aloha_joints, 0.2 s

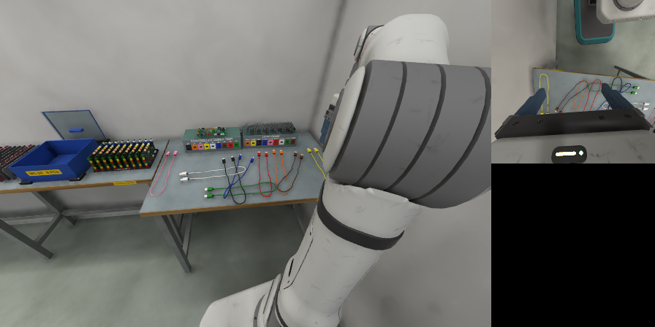R joints 43 0 92 0 88 -43, 357 -282 374, 0 0 -100, 0 100 0, 110. Torso joints 402. Base. Camera 2 125 644, 74 -23 -63, -30 -96 0
[0.755, 0.006, 1.601, 0.000, 1.534, -0.754, 1.00, 0.402, 0.000, 0.000, 0.000]

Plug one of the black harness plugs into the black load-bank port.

[0.754, 0.007, 1.601, 0.000, 1.534, -0.753, 1.00, 0.402, 0.025, -0.001, -0.017]
